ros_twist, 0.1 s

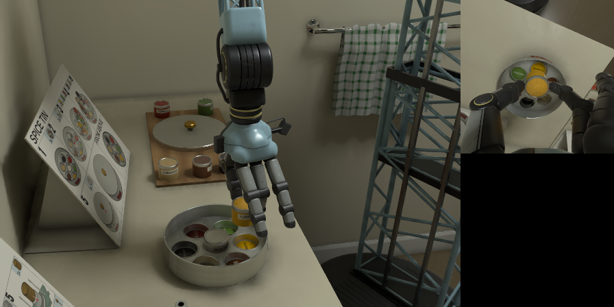R 642 20 120, 0 4 -100, 18 98 4, 46, tips 0 -36 176, 30 113 166, 0 33 178, -30 113 166. Camera 1235 704 711, -55 -69 -47, -78 62 2

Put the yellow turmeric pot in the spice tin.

twist: {linear: {x: 0.003, y: 0.012, z: -0.005}, angular: {x: -0.02, y: 0.01, z: -0.07}}
gripper: {position: 0.031}
thumb: {thumb_x: 0.000, thumb_y: 0.000, thumb_z: 0.000}
index: {index_x: 0.000, index_y: 0.000, index_z: 0.000}
middle: {middle_x: 0.000, middle_y: 0.000, middle_z: 0.000}
ring: {ring_x: 0.000, ring_y: 0.000, ring_z: 0.000}
